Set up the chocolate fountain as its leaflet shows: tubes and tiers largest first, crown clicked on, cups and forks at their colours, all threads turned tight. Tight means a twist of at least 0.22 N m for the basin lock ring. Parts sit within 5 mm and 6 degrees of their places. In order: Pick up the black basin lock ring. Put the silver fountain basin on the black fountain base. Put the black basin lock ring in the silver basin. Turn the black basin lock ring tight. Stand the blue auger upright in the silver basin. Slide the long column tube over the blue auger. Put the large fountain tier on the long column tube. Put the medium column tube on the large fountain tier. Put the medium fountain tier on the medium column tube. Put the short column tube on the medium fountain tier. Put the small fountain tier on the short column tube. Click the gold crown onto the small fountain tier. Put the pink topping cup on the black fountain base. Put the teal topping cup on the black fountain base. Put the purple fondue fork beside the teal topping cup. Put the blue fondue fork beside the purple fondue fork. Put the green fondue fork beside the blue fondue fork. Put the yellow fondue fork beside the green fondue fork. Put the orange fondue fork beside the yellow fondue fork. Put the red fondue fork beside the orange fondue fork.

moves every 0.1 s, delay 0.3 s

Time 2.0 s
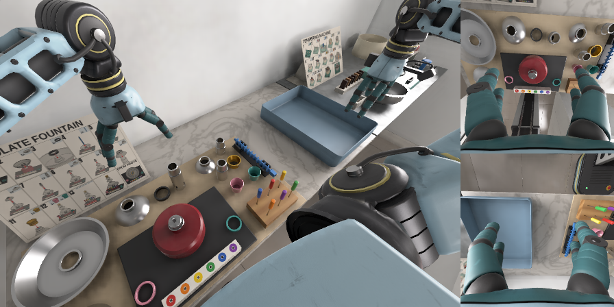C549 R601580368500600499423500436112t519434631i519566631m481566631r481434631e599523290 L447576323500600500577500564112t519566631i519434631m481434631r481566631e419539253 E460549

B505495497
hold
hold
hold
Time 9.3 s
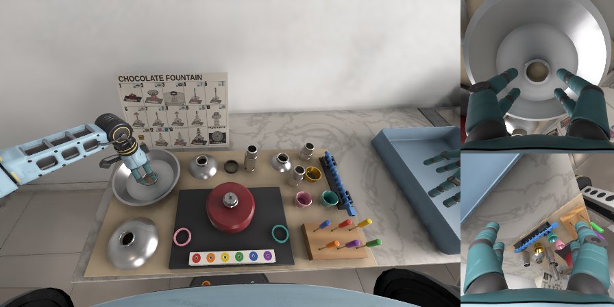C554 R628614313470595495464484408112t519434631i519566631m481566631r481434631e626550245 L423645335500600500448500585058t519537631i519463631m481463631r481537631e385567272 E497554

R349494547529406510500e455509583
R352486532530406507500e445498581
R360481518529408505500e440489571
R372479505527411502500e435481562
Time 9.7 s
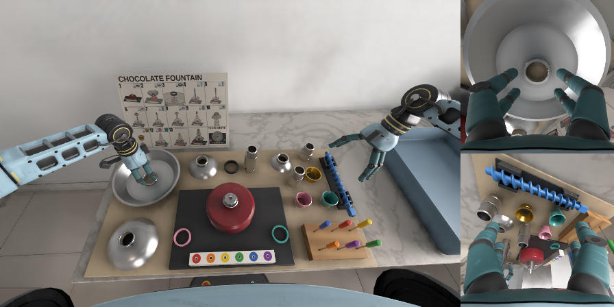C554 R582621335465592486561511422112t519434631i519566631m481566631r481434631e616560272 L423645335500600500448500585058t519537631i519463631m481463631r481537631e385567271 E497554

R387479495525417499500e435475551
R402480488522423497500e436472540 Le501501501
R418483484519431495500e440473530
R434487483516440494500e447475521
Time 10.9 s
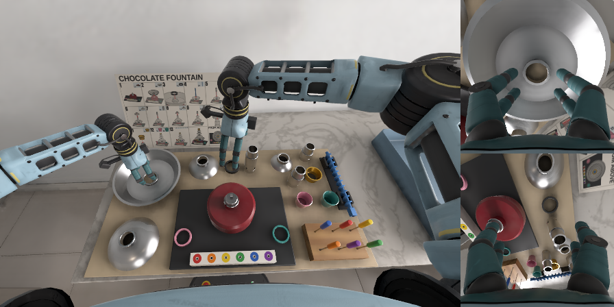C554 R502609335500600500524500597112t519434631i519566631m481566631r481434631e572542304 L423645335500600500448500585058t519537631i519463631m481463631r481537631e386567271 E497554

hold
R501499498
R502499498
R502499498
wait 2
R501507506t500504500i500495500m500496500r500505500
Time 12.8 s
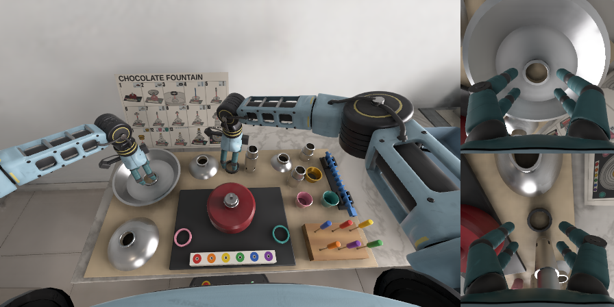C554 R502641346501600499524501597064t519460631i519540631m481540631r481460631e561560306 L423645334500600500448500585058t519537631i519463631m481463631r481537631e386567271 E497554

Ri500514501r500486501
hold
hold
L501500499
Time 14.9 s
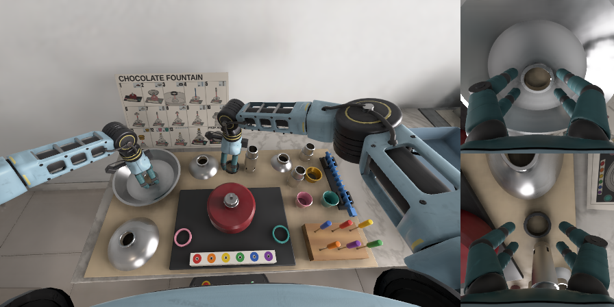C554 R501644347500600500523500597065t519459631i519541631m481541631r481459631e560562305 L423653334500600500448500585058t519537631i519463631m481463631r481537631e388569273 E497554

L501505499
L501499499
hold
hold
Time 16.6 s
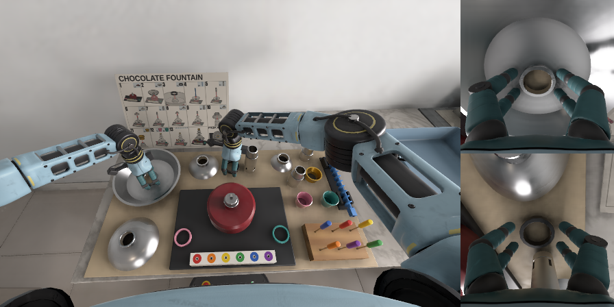C554 R502655347500600499524501597065t519459631i519541631m481541631r481459631e557568304 L424655335500600500448500585058t519537631i519463631m481463631r481537631e388570273 E497554

hold
Rt500506500i500494500m500494500r500506500
Rt500512500i500488500m500488500r500512500
Rt500512500i500488500m500488500r500512500
Rt500511500i500488500m500488500r500512500
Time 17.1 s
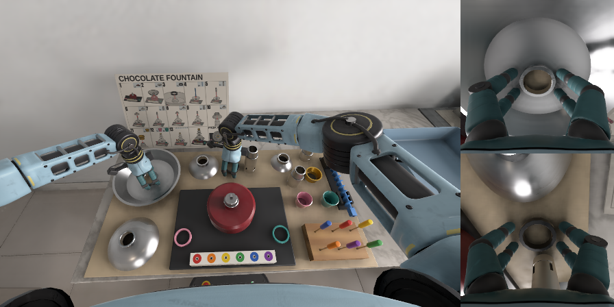C554 R502656347500600500524500597064t519460631i519540631m481540631r481460631e557568304 L424655335500600500448500585058t519537631i519463631m481463631r481537631e388570273 E497554

Rt500503499i500495499m500495499r500505499
Rt500507498i500488497m500488497r500511497
Rt500512497i500480495m500480495r500519495
R501499499t500513497i500480495
R501498499
R501490499
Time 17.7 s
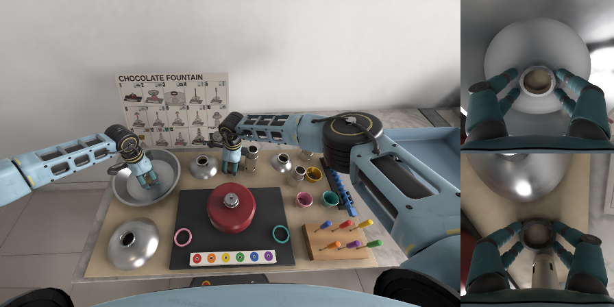C554 R502656347500600500524500597044t519470631i519530631m481530631r481470631e557568304 L424655335500600500448500585058t519537631i519463631m481463631r481537631e388570273 E497554

R501482499
R501474499
R501469499
R501462499
R501455499
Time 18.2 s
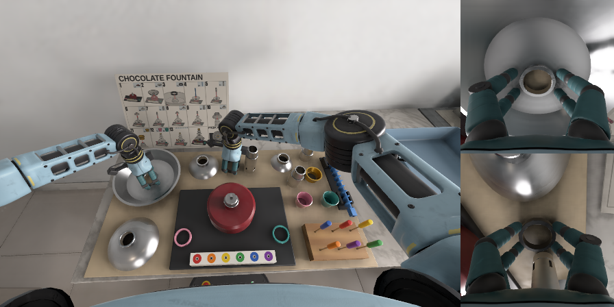C554 R502652347500600500524500597044t519470631i519530631m481530631r481470631e558566305 L424655335500600500448500585058t519537631i519463631m481463631r481537631e388570273 E497554

R501446499
R502439499
R507436497
R516437496
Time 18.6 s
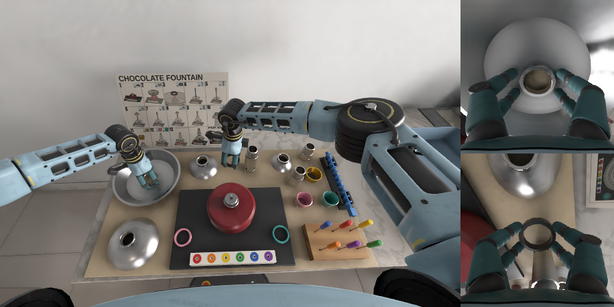C554 R502640347500600500524500597044t519470631i519530631m481530631r481470631e562558306 L424655335500600500448500585058t519537631i519463631m481463631r481537631e388570273 E497554

R532447493
R546459491
R558475489
R564486488e553490481
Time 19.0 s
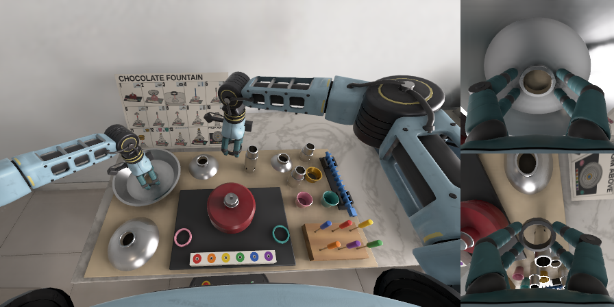C554 R505619347500600501524500597044t519470631i519530631m481530631r481470631e570548305 L424655335500600500448500585058t519537631i519463631m481463631r481537631e388570273 E497554

R567493488e552492477
R566495487
R562496488
R555497489
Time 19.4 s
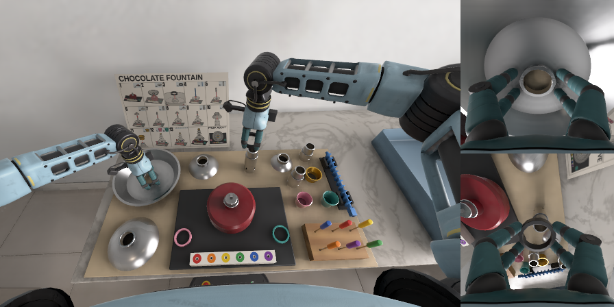C554 R523611343499600501524499597044t519470631i519530631m481530631r481470631e588544299 L423655335500600500448500585058t519537631i519463631m481463631r481537631e388570273 E497554

R546498491
R536499493
R523499495
hold
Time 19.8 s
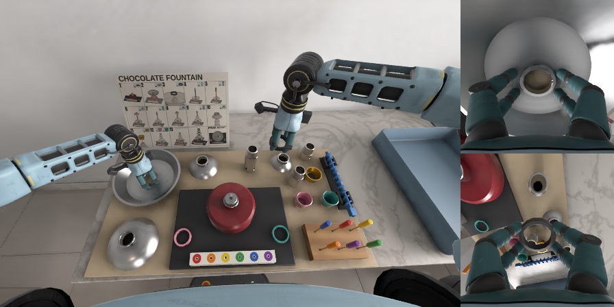C554 R542609340499600501524500597044t519470631i519530631m481530631r481470631e602543290 L423655335500600500448500585058t519537631i519463631m481463631r481537631e388570273 E497554

hold
hold
hold
hold
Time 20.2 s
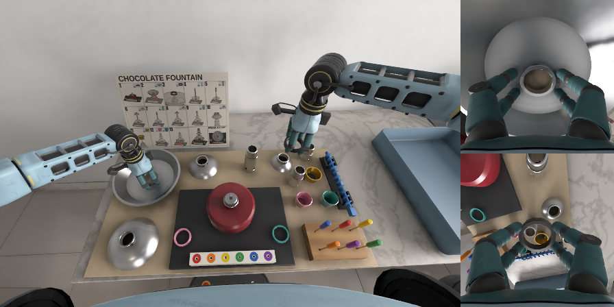C554 R549609338500600500524500597044t519470631i519530631m481530631r481470631e605544287 L423655335500600500448500585058t519537631i519463631m481463631r481537631e388570273 E497554

Lt500495500i500505500m500505500r500495500
hold
Lt500495500i500505500m500505500r500495500
Lt500495500i500505500m500505500r500495500
Lt500501500i500505500m500505500r500495500
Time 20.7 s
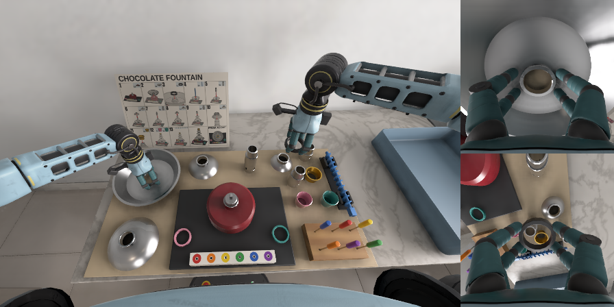C554 R550609338500600500524500597044t519470631i519530631m481530631r481470631e605544287 L423655335500600500448500585052t519534631i519466631m481466631r481534631e388570273 E497554

Lt500501500i500501500m500505500r500495500
Lt500499500m500501500r500499500
Lt500492499i500511498m500510498r500489498
Lt500485497i500521495m500520495r500479495
Lt500481495i500528491m500528491r500471491
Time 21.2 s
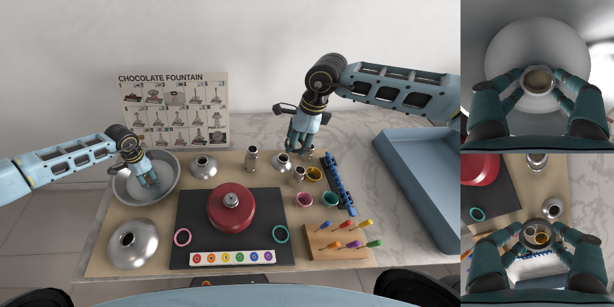C554 R550609338500600500524500597044t519470631i519530631m481530631r481470631e605544287 L423655335500600500448500585045t519531631i519470631m481471631r481530631e388570273 E497554

L500499499r500473491
L500494499m500526491
L500488499t500484496
L500486499t500487497i500521493m500521493r500479493
L501481500t499486497i500522493m500521493r500478493
L502477498500501500500t499485496i500523492m500522492r500477492
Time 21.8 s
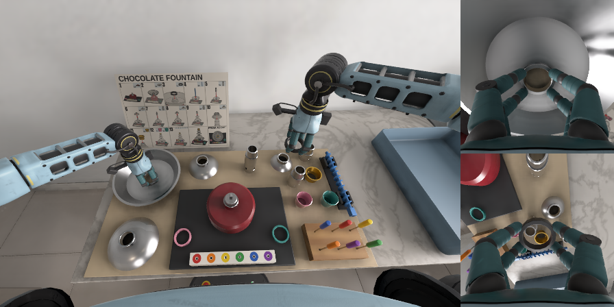C554 R549609339500600500524500597044t519470631i519530631m481530631r481470631e605544287 L423653335500600500448500586033t519525629i519476630m481478630r481524630e387570273 E497554

L504472497500503500500
L506464497500508500500
L510458496500512500500
L517456493500517500500
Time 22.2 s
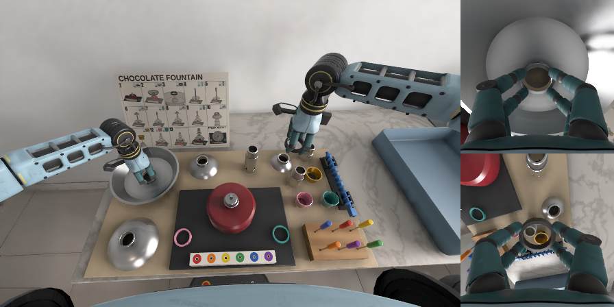C554 R550609338500600500524500597044t519470631i519530631m481530631r481470631e606544287 L424647334500600500449500586033t520525630i519476630m481477630r481524630e386567272 E497554

L526456489500521500500
L539459484499522500500
L550462479499522500500
L559467476499521500500
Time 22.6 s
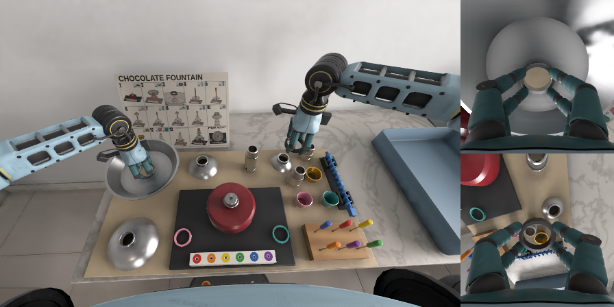C554 R550609338500600500524500597044t519470631i519530631m481530631r481470631e606544287 L429633333500600500464500593033t520525630i519475630m481477630r481524630e384563271 E497554

L563471475500519500500e518493524
L565475473500519500500
L565477473500518500500
L566478473499518499500
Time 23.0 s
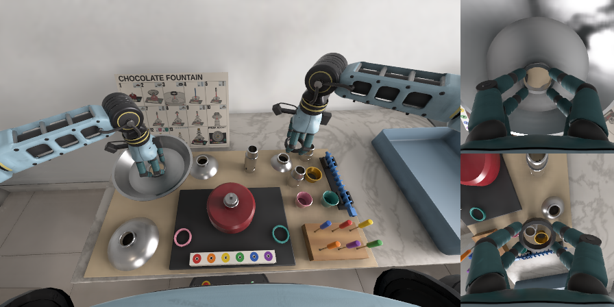C554 R550609338500600500524500597044t519470631i519530631m481530631r481470631e605544287 L446622326500600500488500599033t520525630i519475630m481477630r481524630e388561276 E497554

L566479473499517499500
L566480472500517499500
L566482472500517499500
L564486473500519500500
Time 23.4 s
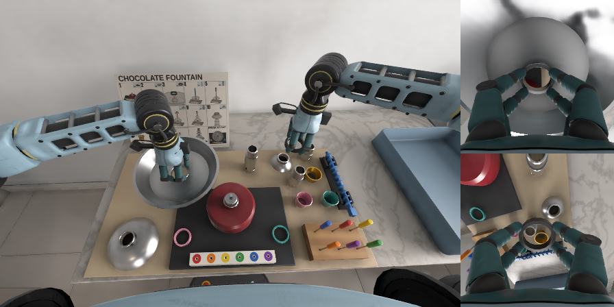C554 R549609338500600500524500597044t519470631i519530631m481530631r481470631e605544287 L468615317500600500508500600033t520525630i519475630m481477630r481524630e398560286 E497554

L560491474500520500500
L550499479500520499500
L537508483500519499500
L525517489500515499500
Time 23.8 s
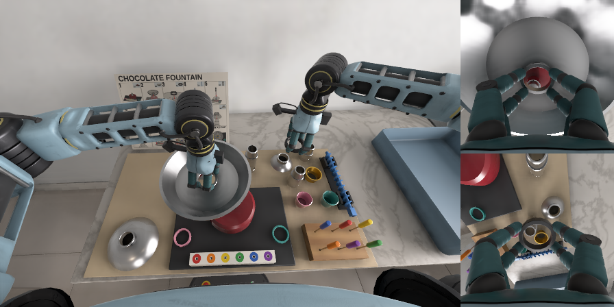C554 R549609338500600500524500597044t519470631i519530631m481530631r481470631e605544287 L489611308499600500529500596033t520525630i519475630m481477630r481524630e414559296 E497554

L515523492500510499500
L508526495
L503528497
Rt499511498i501481495m501481495r501518495 L500527498
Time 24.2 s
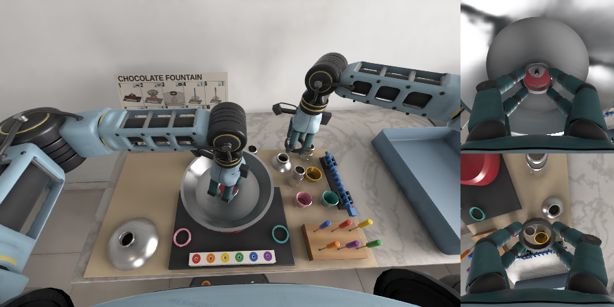C554 R549609338500600500524500597044t519470631i519530631m481530631r481470631e605544287 L499615304500600500546501589033t520525630i519475630m481477630r481524630e423561299 E497554

L499525498
L499517499
hold
hold
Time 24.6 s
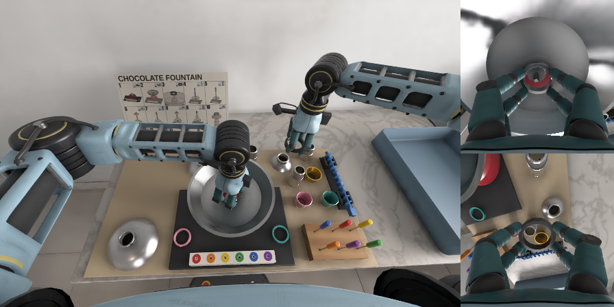C554 R549609338500600500524500597044t519470631i519530631m481530631r481470631e605544287 L500625304500600499548500588033t520525630i519475630m481477630r481524630e424566298 E497554

hold
hold
L499499498
L498501497501500501500
L498503497
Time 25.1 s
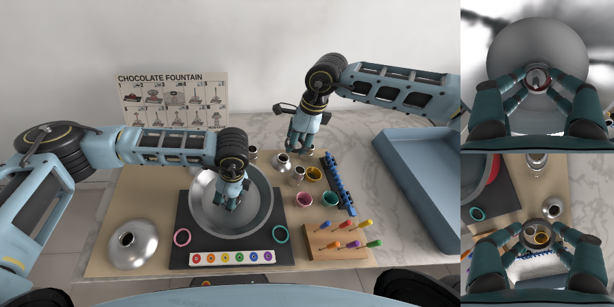C554 R549609338500600500524500597044t518470631i519530631m481530631r481470631e605544287 L500627304500600500548500588033t520525630i519475630m481477630r481524630e424567298 E497554

L498505497
L499505498
L499506499
L499506499
L499506499
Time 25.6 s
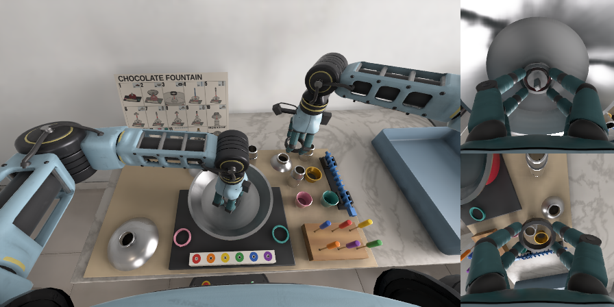C554 R549609338500600500524500597044t518470631i519530631m481530631r481470631e605544287 L500629303499600500548500588033t520525630i519475630m481477630r481524630e424568298 E497554

L499505499
L499505499
L499506499
L499506499
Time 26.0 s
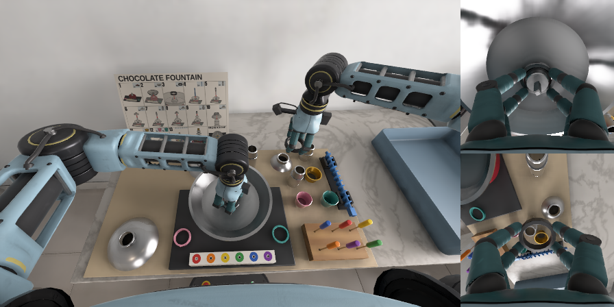C554 R549609338500600500524500597044t518470631i519530631m481530631r481470631e605544287 L500632303499600500548500588033t520525630i519475630m481477630r481524630e425569297 E497554

L499506499
L499505498
L499506498
L499506499
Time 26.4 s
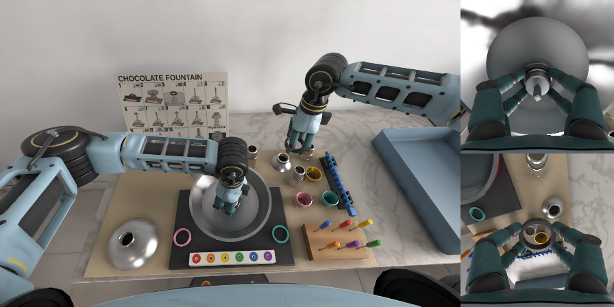C554 R549609338500600500524500597044t518470631i519530631m481530631r481470631e605544287 L500634303499600500548500588033t520525630i519475630m481477630r481524630e425570297 E497554

hold
L499498499
hold
hold
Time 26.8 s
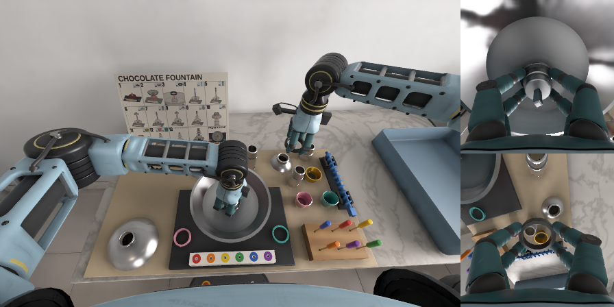C554 R549609338500600500524500597044t518470631i519530631m481530631r481470631e605544287 L500636303499600500548500588033t520525630i519475630m481477630r481524630e425570297 E497554

hold
hold
hold
L499499499t499486496i500523492m500521492r500478492
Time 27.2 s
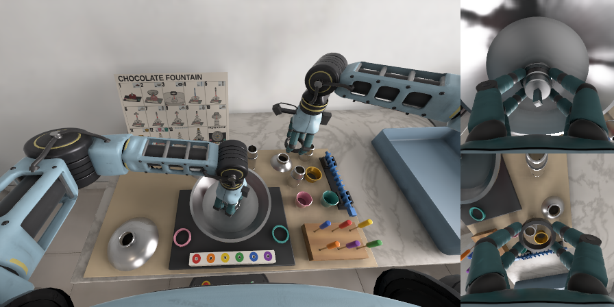C554 R549609338500600500524500597044t518470631i519530631m481530631r481470631e605544287 L500636303499600500548500588033t520525630i519475630m481477630r481524630e425570297 E497554

Lt499495499i500512497m500510497r500489497
Lt499506500i500496500m500494500r500505500
L499497499t499512501i500488501m500486501r500513501
L499490499t499513501i500486501m500484501r500515501
L499483499t500508501i500490501m500489501r500511501
L499474499i500496500r500504500
L500468499m500499500
